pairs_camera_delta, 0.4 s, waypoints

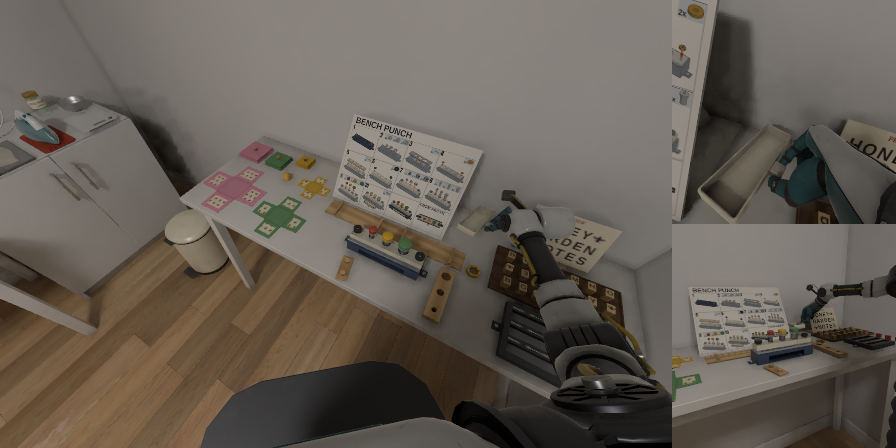R 489 6 827, -29 42 86, 61 -61 50, 7, tips 20 30 124, 16 60 125, 6 45 63, -10 41 57, -22 42 51. Base. Camera 1517, 0 -64 -77

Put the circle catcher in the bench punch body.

position x=-57 y=+4 z=-73 rotation rx=+0.0 ry=+7.0 rz=+8.2 grip=-7 thumb thumb_x=+0 thumb_y=+22 thumb_z=-7 index index_x=+4 index_y=-21 index_z=-8 middle middle_x=+0 middle_y=+0 middle_z=+0 ring ring_x=+0 ring_y=+2 ring_z=-1 little little_x=+0 little_y=+0 little_z=+0 | base forward=+0 left=+0 turn_left=+0.0
